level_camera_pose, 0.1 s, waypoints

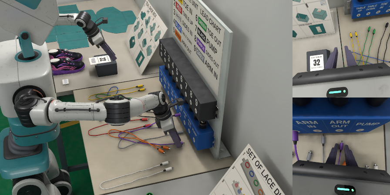R 116 1181 1300, 37 93 3, 9 0 -100, 26. L -192 1026 1792, 48 86 13, 27 0 -96, 27. Base. Camera 2047, -1 58 81, 100 2 0
R529795575537593503509500400026 L452757698548586513527500404027 B500500500

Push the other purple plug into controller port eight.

R529795575537593503508500400000 L452756698
